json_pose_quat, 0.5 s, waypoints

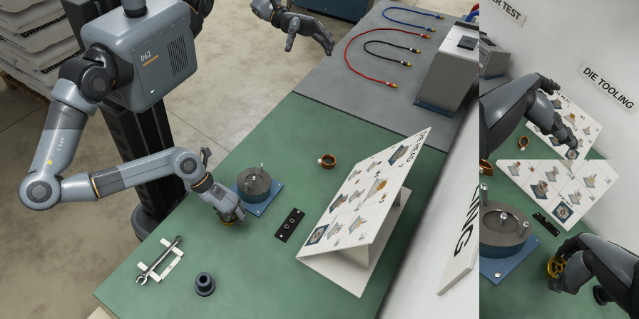R 460 -172 57, 2 0 -100, 99 11 2, 48, tips 17 17 124, 27 80 125, 6 81 124, -13 42 57. L 467 229 405, 61 -75 -27, -78 -62 -3, 96, tips 17 13 122, 29 -106 123, 6 -107 125, -18 -107 121. Base. Camera 812 -577 918, -39 52 -76, 82 57 -3
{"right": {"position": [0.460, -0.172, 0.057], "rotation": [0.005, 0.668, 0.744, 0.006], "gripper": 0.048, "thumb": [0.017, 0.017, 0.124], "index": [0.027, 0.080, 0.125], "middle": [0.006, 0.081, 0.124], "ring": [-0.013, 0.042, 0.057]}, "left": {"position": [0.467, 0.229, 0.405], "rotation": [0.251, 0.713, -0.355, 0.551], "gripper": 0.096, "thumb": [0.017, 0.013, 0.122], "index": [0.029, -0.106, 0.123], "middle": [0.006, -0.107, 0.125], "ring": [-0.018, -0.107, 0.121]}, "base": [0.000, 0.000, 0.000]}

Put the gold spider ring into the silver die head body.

{"right": {"position": [0.456, -0.111, 0.133], "rotation": [0.008, 0.635, 0.773, 0.007], "gripper": 0.033, "thumb": [0.019, 0.040, 0.119], "index": [0.026, 0.068, 0.123], "middle": [0.006, 0.069, 0.122], "ring": [-0.013, 0.041, 0.058]}, "base": [0.000, 0.000, -0.001]}
